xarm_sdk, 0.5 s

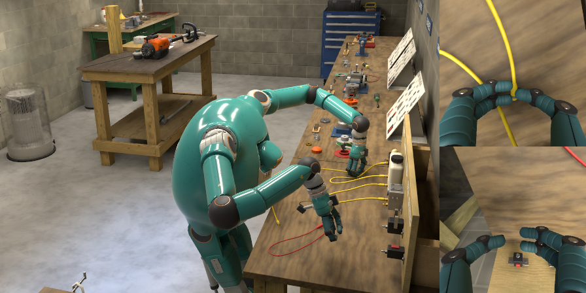R 438 -346 104, 41 -10 -90, 2 99 -10, 21, tips 0 -20 129, 12 18 130, -12 18 130. L 464 324 2, 0 0 -100, 49 87 0, 3, tips 0 12 130, 12 -8 131, -12 -8 131. Base. Camera 520 -1679 954, -30 88 -38, 95 31 -3
right.set_servo_cartesian([438.2, -346.2, 104.2, -173.8, 24.5, -178.8])
right.set_gripper_position(138)
right.move_thumb(0.0, -19.5, 129.2)
right.move_index(11.5, 18.1, 130.1)
right.move_middle(-11.5, 18.1, 130.1)
left.set_servo_cartesian([463.8, 324.0, 2.0, 179.9, 0.1, 150.9])
left.set_gripper_position(19)
left.move_thumb(0.0, 12.0, 129.7)
left.move_index(11.5, -8.1, 131.4)
left.move_middle(-11.5, -7.7, 130.8)
base.move(0.0, 0.0, 0.0)

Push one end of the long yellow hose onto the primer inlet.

right.set_servo_cartesian([438.2, -346.0, 104.3, -173.8, 24.5, -178.8])
right.set_gripper_position(141)
right.move_thumb(0.0, -19.7, 129.3)
right.move_index(11.5, 18.4, 130.2)
right.move_middle(-11.5, 18.4, 130.2)
left.set_servo_cartesian([462.9, 324.0, 0.0, 179.9, 0.0, 150.8])
left.set_gripper_position(50)
left.move_thumb(0.0, 15.5, 128.7)
left.move_index(11.5, -13.6, 129.8)
left.move_middle(-11.5, -14.2, 129.8)
